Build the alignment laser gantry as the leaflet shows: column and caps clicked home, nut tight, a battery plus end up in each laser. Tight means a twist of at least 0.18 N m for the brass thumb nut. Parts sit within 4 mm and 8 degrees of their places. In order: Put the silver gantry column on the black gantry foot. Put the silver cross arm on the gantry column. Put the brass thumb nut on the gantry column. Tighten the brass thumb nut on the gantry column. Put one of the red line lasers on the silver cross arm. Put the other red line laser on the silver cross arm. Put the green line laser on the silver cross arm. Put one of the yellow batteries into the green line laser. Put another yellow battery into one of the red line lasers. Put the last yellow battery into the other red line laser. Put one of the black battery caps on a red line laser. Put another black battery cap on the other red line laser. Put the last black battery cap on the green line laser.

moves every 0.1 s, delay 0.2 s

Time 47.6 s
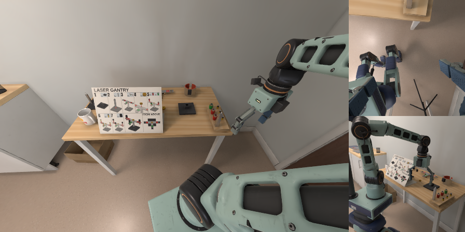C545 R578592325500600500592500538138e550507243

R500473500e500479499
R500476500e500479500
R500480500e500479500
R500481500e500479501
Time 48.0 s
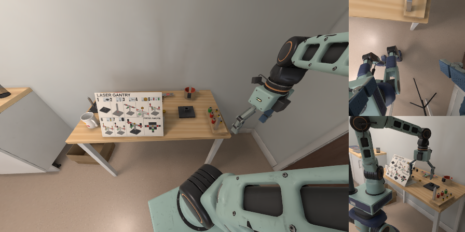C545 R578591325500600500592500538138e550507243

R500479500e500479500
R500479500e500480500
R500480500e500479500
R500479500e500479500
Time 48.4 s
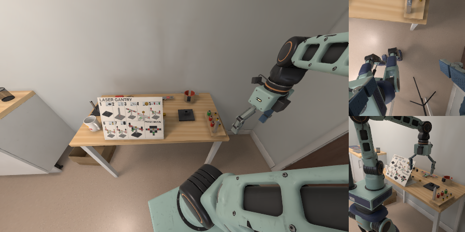C545 R578591325500600500592500538138e550506243

R500481500e500480501
R500481500e500480501
R500482500e500480501
R500486500e500480501
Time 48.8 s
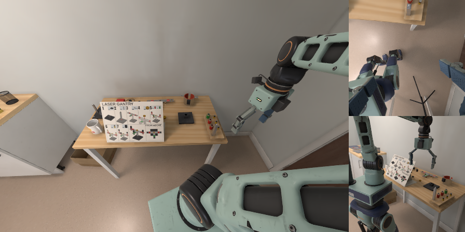C545 R578591325500600500592500538138e550506243

R500493500e500487501
hold
hold
hold
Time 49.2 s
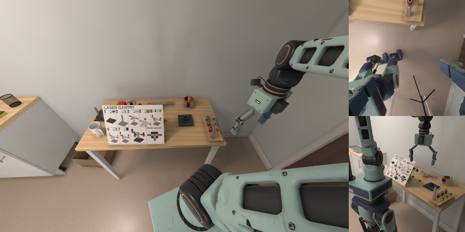C545 R578593325500600500592500538138e550506244

hold
hold
B504500496
B514501486
B529503473
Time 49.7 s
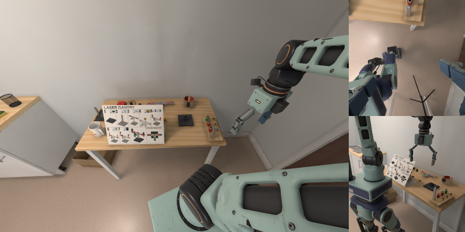C545 R578593325500600500592500538138e550506244

B542504461
B552504452
B557503447
B560503444
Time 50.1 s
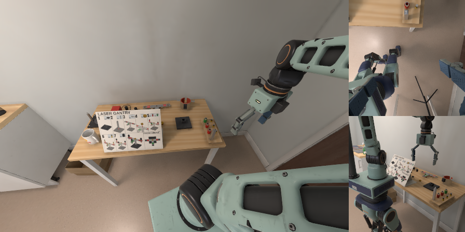C545 R578593325500600500592500538138e550506244

B558503446
B552503451
B543503458
B532503468
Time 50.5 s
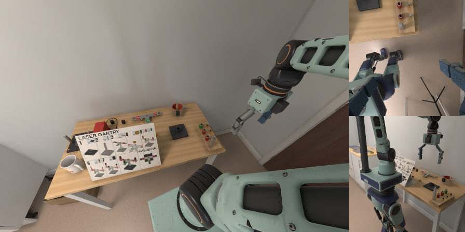C546 R578593325500600500592500538138e549506245

B518502482
hold
hold
hold
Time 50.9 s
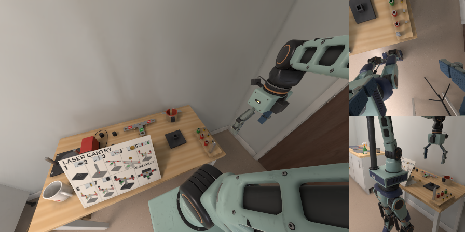C546 R578593325500600500592500538138e550506243

hold
R499500501
hold
hold
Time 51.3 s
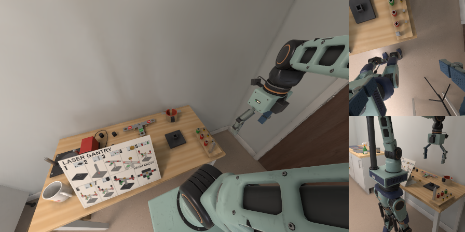C545 R578593325500600500592500538138e550506243

R496509506501500500460
R492520514502501501460
R488531522502501501460
R485539526503501501460
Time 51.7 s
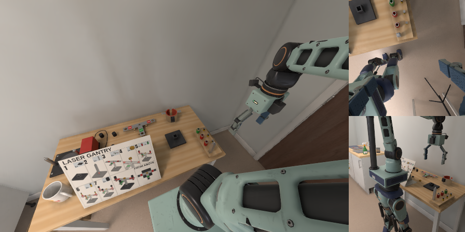C545 R576597328500600501593500538127e549505247

R484543526504501501460e500496532
R486543524504501501467e513501528
R487545523504501502500e530509524
R487550523504501502500e538514526
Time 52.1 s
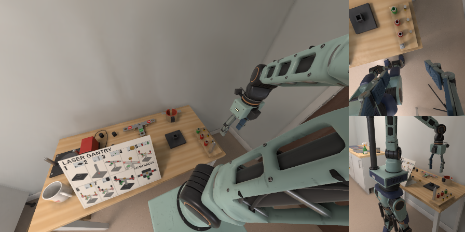C545 R570615339498600505593500536071e551503261

R489550519504501501500
R491546513504501501500
R495537507
R498526503
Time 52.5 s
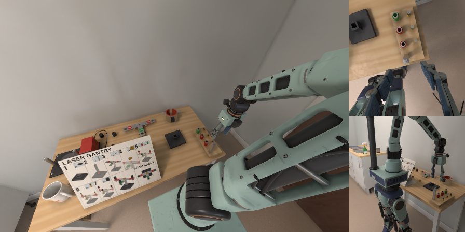C545 R565636347496599510594501535067e565510273

R499515501501500500500
hold
R500500500
hold
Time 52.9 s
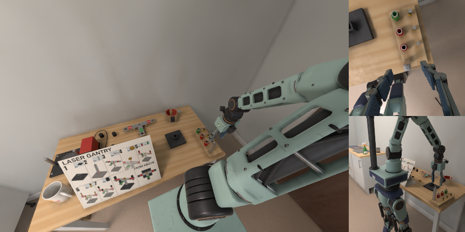C545 R565644348495599511594500535067e569513278

R500500500500500500468
R499509499
R499522498
R499531499
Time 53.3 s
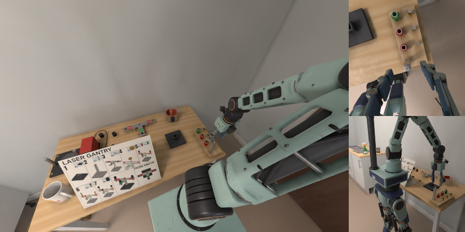C545 R565644348496599511594500535062e569513278

R499536499
R499535499e515518524
R499532499e518520518
R500526499e517519513
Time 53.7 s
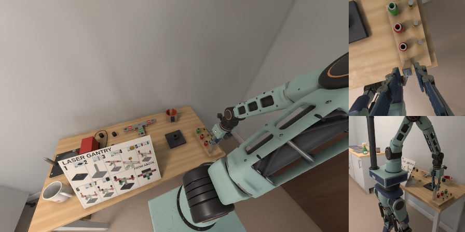C545 R564660347495599511594501535035e576520288

R500521500e514517510
R500513500e509510506
Re503504502
hold
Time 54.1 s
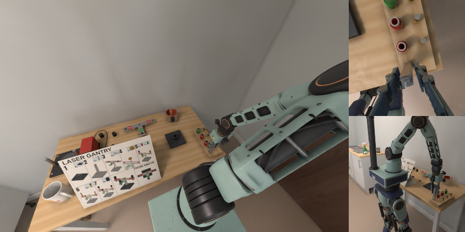C545 R564670347495599511594500535035e582527293

R499499500500501500464
hold
hold
hold
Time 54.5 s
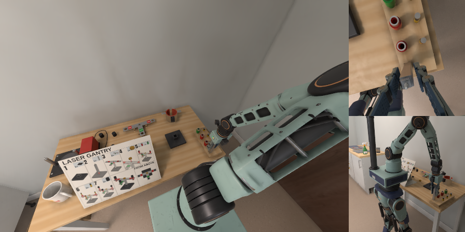C545 R564670347496599511594500534028e582527293

hold
hold
hold
R500500500
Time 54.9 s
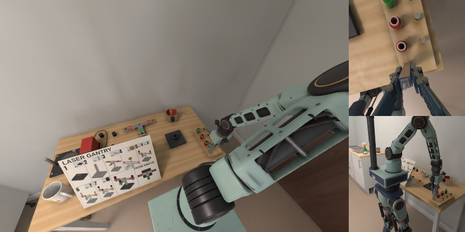C545 R564670347496599511594500534019e582527293

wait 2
R500489500e503498488
R500477501e504495476
R497469501500499500500e498490475
R491466504e491486480
R479466511e485484492
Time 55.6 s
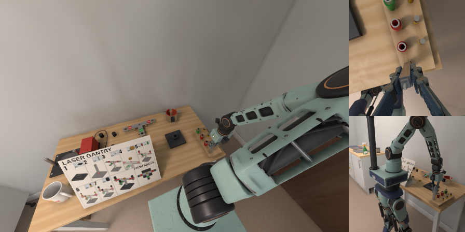C545 R564663347496599511594500534019e582524285

R466469517500499500500e482485504
R455473522
R449478525500499500500
R446483526
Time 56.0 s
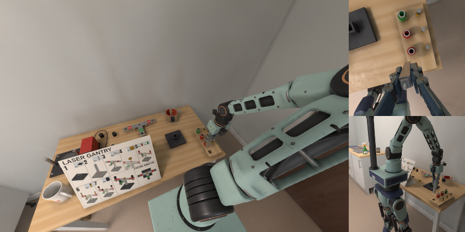C545 R552649353496599511593500536019e574518286

R446485527501499501500
R445487527501498501500
R445490526
R447494525500499501500
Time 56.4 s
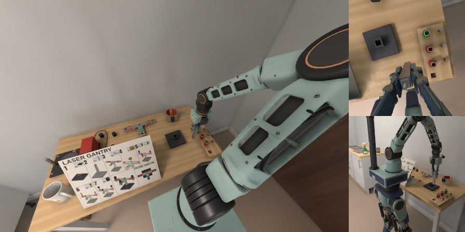C545 R529641364496599512593499537019e565517299

R453498523
R467504516500499500500
R479508510501499500500
R491506504
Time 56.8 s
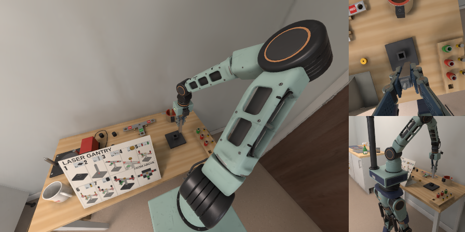C545 R507639375495599511592500538019e556520314

hold
hold
hold
R500508501
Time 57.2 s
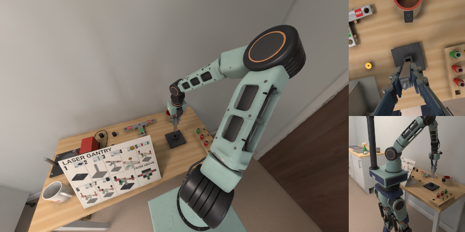C545 R503641376495599512592500539019e555521316

R500517501499500501500
R499523501
R500524501
R500521500
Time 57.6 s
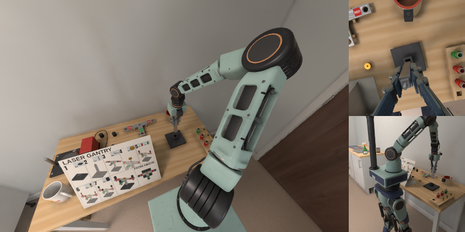C545 R503647377495599511592501539019e556525320

R500517500
R500509500
hold
hold
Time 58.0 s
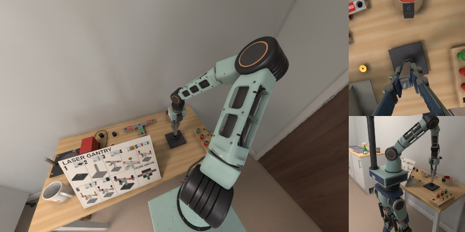C545 R503655377495599511592501539019e555528324

hold
hold
R500501500
R500503500
R500505499
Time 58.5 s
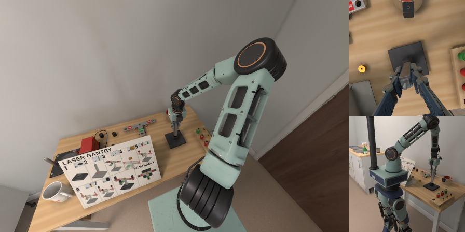C545 R503655377495599511592501539019e555528324

R500505499
R500505500
R500504501
R500503501
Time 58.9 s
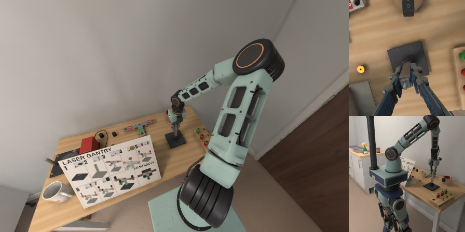C545 R503658377495599511592501539019e555529326

R500503500
R500504500
R500505501
R500505501
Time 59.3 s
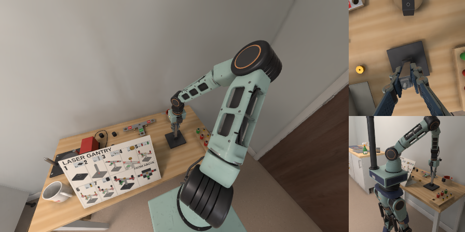C545 R503659377495599510592501539019e554530327

R500505500
R500506500
R500506500
R500505501
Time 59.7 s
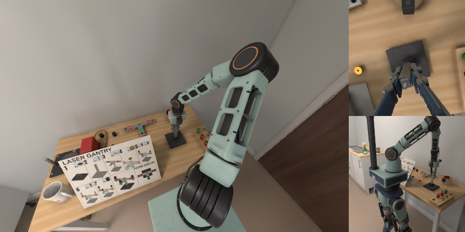C545 R503662377495599511592501539019e554531328

R500505501
R500505500
R500504500e506507503
R500503500e509509503
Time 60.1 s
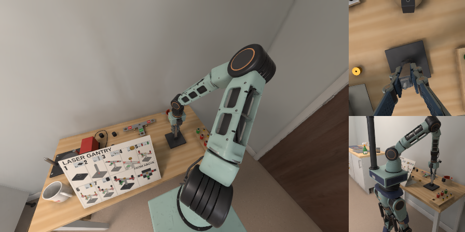C545 R503664377495599510592501539019e554533330

R500503501e505507502
R500503501e501503501
R500500500e500499500
hold
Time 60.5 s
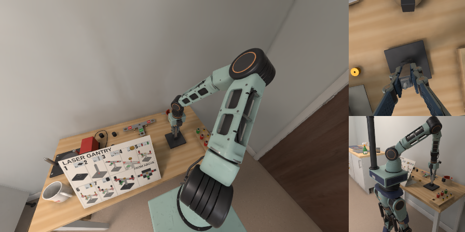C545 R503665377495599510592501539019e556535331

hold
hold
hold
hold
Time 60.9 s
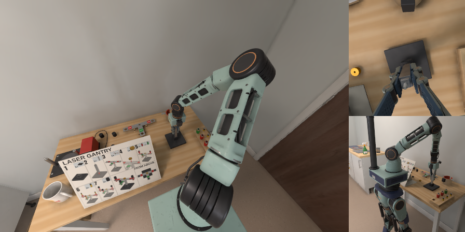C545 R503666377495599511592501539019e556535330

R500502500
R500504500
R500507500
R500509500
R500511500
R500513500499500501500
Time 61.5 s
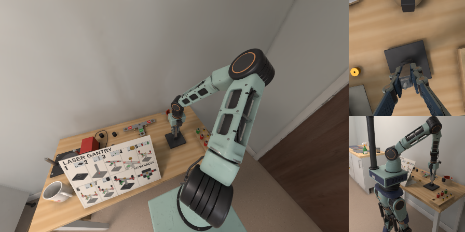C545 R503666377495599511592500539019e556536331

R500513501
R500513501499500500500
hold
hold
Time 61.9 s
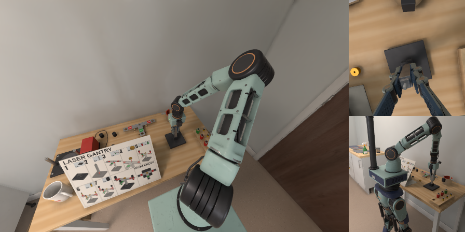C545 R503666378494599511592501539019e556536332

R500508500
R500505500
R500502500
R500500500
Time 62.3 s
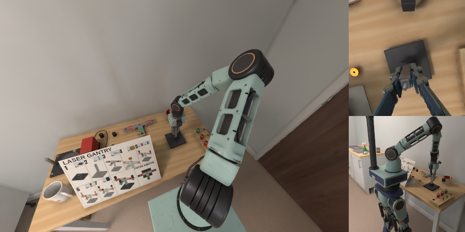C545 R503666377495599511592501539019e556536331

R500499501
R500498501
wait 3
R500500500500500500512
hold
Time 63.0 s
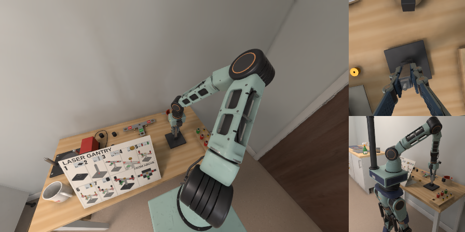C545 R503666377495599511592501539019e556536331

R500500501
hold
R500498500
R500486499
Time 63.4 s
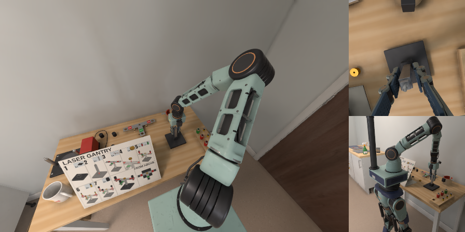C545 R503666377495599511592501539031e556536331

R500472500
R501457500
R500450501
R496455502
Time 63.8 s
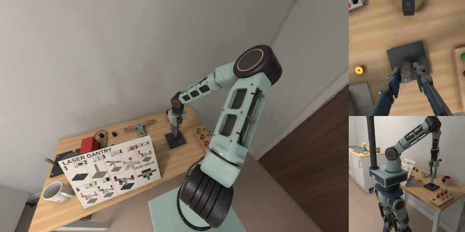C545 R503655377495599511592501539031e558530324

R488467504499499500523
R474484509
R461498514
R451510517
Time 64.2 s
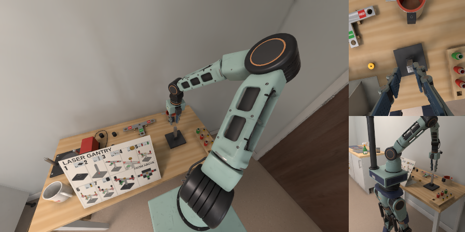C545 R497640379494599510592501540039e556526321

R445518519
R444523519501499500500
R444525518
R445527518501499500500e462537532
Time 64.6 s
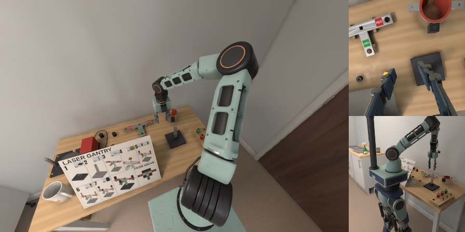C545 R474647387495599510591501541054e541535336

R445529519e465547531
R446530519e464548526
R447531518
R452532517502499501500
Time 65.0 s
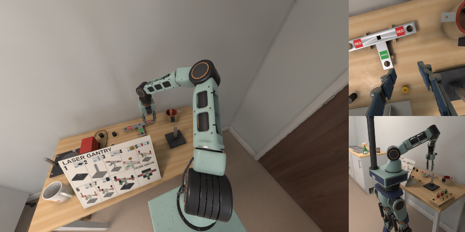C545 R453657394495599509591500541054e528548347

R458531515
R471526511
R483520507
R493511504
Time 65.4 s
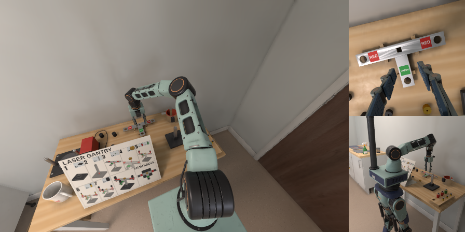C545 R433671400495599510591500542054e509567353

hold
hold
R501499501500500500500
hold
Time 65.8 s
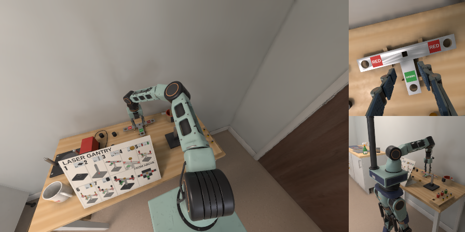C545 R430675401495599511591500542054e504572353

R500500500
R500501500
R500508500e501509502
R500516500e501516503
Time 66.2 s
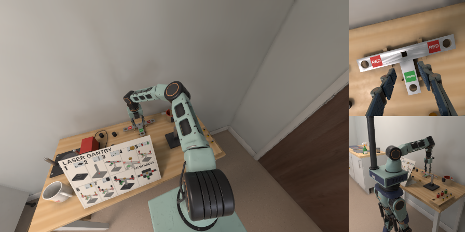C545 R430675402495599511591500542054e504572353

R500519501e500515502
R500518501e499515502
R499516500e501514501
R500514500e501512501
